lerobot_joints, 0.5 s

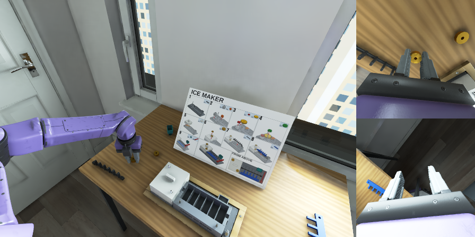R joints 88 123 110 130 47 112 21, 309 -549 232, 23 -30 -93, -78 -62 0, 56. L joints 114 65 48 100 73 79 29, 500 370 39, 3 1 -100, 36 -93 1, 25. Torso joints 693. Base. Camera 131 30 640, 73 27 -63, 34 -94 0
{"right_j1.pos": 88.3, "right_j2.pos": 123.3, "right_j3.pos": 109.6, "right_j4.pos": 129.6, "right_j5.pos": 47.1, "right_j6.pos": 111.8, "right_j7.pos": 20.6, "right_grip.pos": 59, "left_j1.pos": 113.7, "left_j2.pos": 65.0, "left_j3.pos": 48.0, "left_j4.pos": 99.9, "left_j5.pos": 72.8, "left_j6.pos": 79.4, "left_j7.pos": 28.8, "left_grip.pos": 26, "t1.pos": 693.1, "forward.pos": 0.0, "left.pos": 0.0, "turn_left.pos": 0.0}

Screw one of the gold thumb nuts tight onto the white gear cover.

{"right_j1.pos": 88.3, "right_j2.pos": 123.3, "right_j3.pos": 109.6, "right_j4.pos": 129.6, "right_j5.pos": 47.1, "right_j6.pos": 111.8, "right_j7.pos": 20.6, "right_grip.pos": 59, "left_j1.pos": 115.8, "left_j2.pos": 65.0, "left_j3.pos": 56.0, "left_j4.pos": 123.3, "left_j5.pos": 61.5, "left_j6.pos": 83.8, "left_j7.pos": 90.7, "left_grip.pos": 0, "t1.pos": 693.0, "forward.pos": -0.2, "left.pos": 0.0, "turn_left.pos": 0.0}
